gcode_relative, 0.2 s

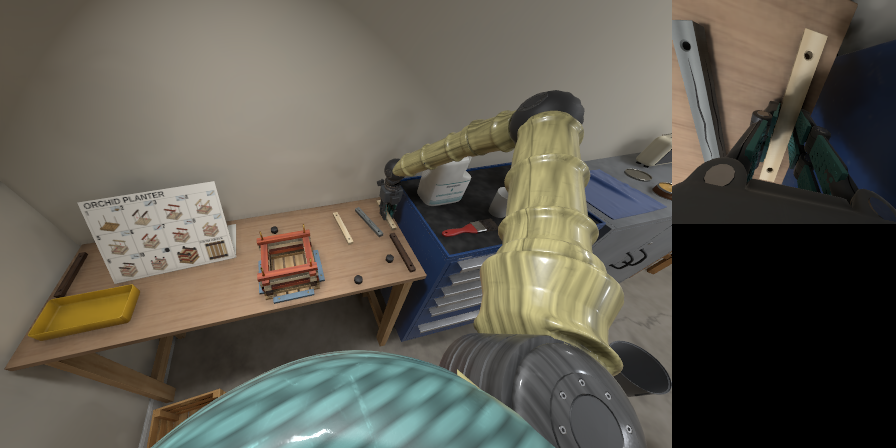R 731 -608 22, 0 0 -100, -22 -98 0, 23. Base. Head -27 46. Camera 122 -38 782, 62 -32 -72, -45 -89 0

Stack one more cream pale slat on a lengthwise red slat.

G91 G1 X0.1 Y-0.4 Z0.1 A0.0 B0.0 C0.0 S0.3
